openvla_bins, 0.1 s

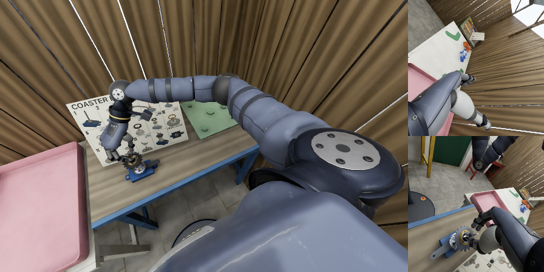R -281 63 556, 0 58 82, -51 70 -50, 23, tips 15 28 124, 23 66 125, 6 66 125, -10 40 65, -21 39 59. L -610 98 151, -60 -69 41, 75 -66 -2, 96, tips 15 12 123, 21 -106 124, 4 -106 125, -13 -107 122, -28 -104 102. Base. Head -36 55. Camera 1518, 0 -58 -82

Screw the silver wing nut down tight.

128 131 133 128 128 128 69 128 128 128 128 128 128 128 128 128 128 128 128 128 128 128 128 128 128 128 128 128 255 128 128 128 128 128 128 128 128 128 128 128 128 128 128 128 128 128 128 128 128
